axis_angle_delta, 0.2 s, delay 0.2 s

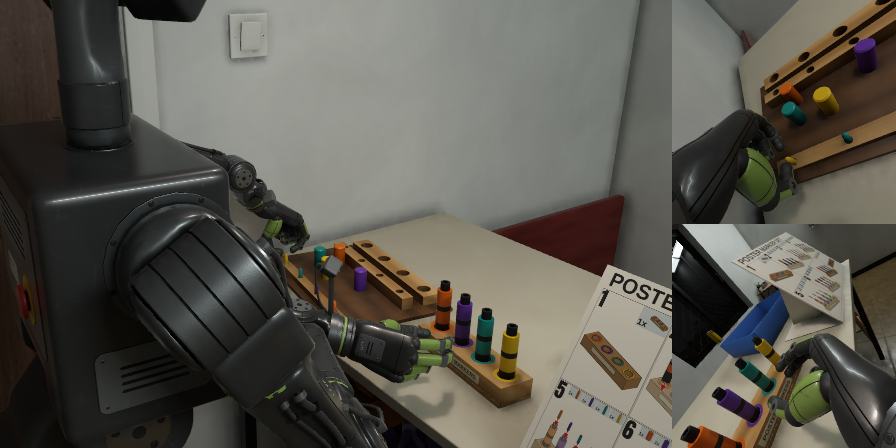R 505 35 844, 96 8 -28, 8 -100 0, 33, tips 15 23 124, 24 70 125, 6 71 125, -10 40 66, -22 39 59. L 516 540 795, 0 0 -100, -100 -4 0, 7, tips 17 -31 107, 18 -63 108, 6 -44 74, -10 -40 66, -21 -39 60. Base. Camera -148 -699 1405, 50 79 -36, 85 -53 2

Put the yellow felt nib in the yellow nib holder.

right position: 0.0 0.0 0.0; gripper: 3.3; thumb: 0.0 0.0 0.0; index: 0.0 0.1 0.0; middle: 0.0 0.0 0.0; ring: 0.0 0.0 -0.1; little: 0.0 0.0 0.0
left position: -0.1 0.1 -1.4; rotation: -0.19 0.17 0.97 0.5; gripper: 0.1; thumb: 0.0 -0.5 0.0; index: 0.1 0.7 0.0; middle: 0.0 0.0 0.0; ring: 0.0 0.0 -0.1; little: 0.0 0.0 0.0
base: 0.0 0.0 0.0
